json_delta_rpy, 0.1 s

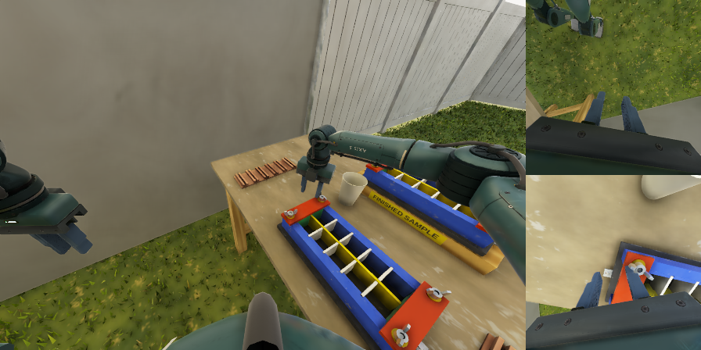R 573 -170 103, 0 0 -100, -54 -84 0, 42. L 298 369 215, -1 0 -100, -2 100 0, 30. Base. Head 0 38. Camera 115 0 533, 79 0 -61, 0 -100 0

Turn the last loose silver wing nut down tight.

{"right": {"position": {"x": 0.9, "y": -3.5, "z": 0.3}, "rotation": {"roll": 0.0, "pitch": 0.1, "yaw": 4.7}}}
